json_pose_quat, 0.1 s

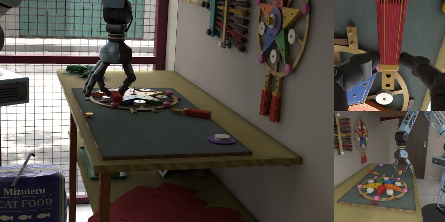R 543 -64 91, -1 0 -100, -88 48 1, 23, tips 0 -25 175, 30 97 175, 0 22 177, -30 98 175. Base. Camera -670 -1577 517, 68 69 -25, 72 -69 5
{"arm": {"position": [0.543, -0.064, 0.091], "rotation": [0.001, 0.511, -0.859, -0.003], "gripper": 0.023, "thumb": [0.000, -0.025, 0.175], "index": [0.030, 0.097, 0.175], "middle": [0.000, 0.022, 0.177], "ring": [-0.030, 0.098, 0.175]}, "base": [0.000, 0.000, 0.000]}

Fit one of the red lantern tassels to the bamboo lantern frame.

{"arm": {"position": [0.566, -0.113, 0.087], "rotation": [0.001, 0.511, -0.860, 0.000], "gripper": 0.008, "thumb": [0.000, -0.010, 0.170], "index": [0.030, 0.095, 0.177], "middle": [0.000, -0.002, 0.167], "ring": [-0.030, 0.096, 0.176]}}
